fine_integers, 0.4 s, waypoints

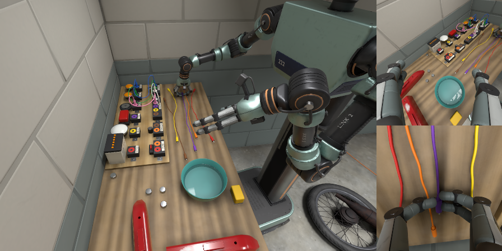R 388 -543 -1, 5 -11 -99, 98 -18 7, 4, tips 0 -13 128, 12 8 129, -12 10 130. L 498 115 365, 56 -56 -61, -79 -57 -22, 126, tips 0 75 145, 12 -74 147, -12 -74 147. Base. Camera 705 480 710, -25 -69 -67, -95 32 2
38752,-54299,-76,23312,19324,-496,421,0,-1260,12783,1151,776,12922,-1152,966,12971,49791,11532,36497,22789,-13294,12569,12610,0,7514,14545,1152,-7408,14653,-1151,-7408,14653,0,0,0

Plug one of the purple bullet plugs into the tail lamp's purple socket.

38743,-54186,-96,23323,19311,-486,0,0,45,12090,1152,-152,12409,-1151,-83,12424,49844,11525,36476,22787,-13285,12564,12610,0,7516,14543,1152,-7410,14652,-1151,-7410,14652,-10,-21,-2
